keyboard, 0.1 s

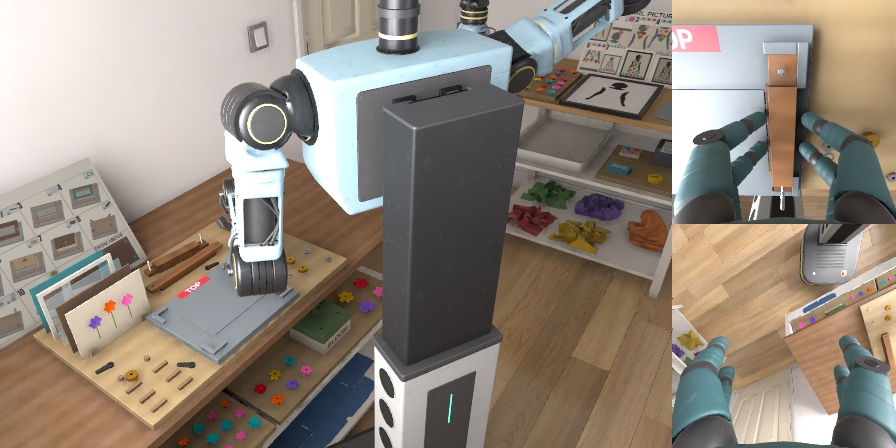R 296 480 1333, 0 100 0, -90 0 -43, 112, tips 19 -66 131, 19 66 131, -19 66 131, -19 -66 131. L -237 851 1096, -1 100 -1, 60 1 80, 36, tips 19 26 131, 19 -26 131, -19 -26 131, -19 26 131. Base. Camera 904, -2 55 83, 100 4 0

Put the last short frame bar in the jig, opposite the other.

L> r5 x1
